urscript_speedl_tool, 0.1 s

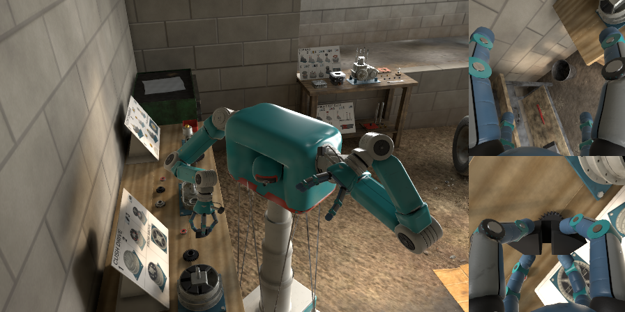R -163 1031 1116, -11 94 -34, -98 -15 -9, 41, tips 0 -27 123, 27 0 122, 0 28 122, -29 0 122. L 192 622 766, -74 61 -29, -27 13 95, 126, tips 0 73 123, 73 0 123, 0 -73 123, -73 0 123. Base. Camera 1161, -2 52 85, 100 3 0

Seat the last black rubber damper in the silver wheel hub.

speedl(in_tool([0.228, 0.005, -0.027, 0.00, 0.10, -1.00]), a=5) # right
rq_move(201) # right
set_thumb([0.000, 0.000, 0.000]) # right
set_index([0.000, 0.000, 0.000]) # right
set_middle([0.000, 0.000, 0.000]) # right
set_ring([0.000, 0.000, 0.000]) # right
speedl(in_tool([0.000, 0.000, 0.000, 0.00, 0.00, 0.00]), a=5) # left
rq_move(0) # left
set_thumb([0.000, 0.000, 0.000]) # left
set_index([0.000, 0.000, 0.000]) # left
set_middle([0.000, 0.000, 0.000]) # left
set_ring([0.000, 0.000, 0.000]) # left
set_base([0.000, 0.000, 0.00])
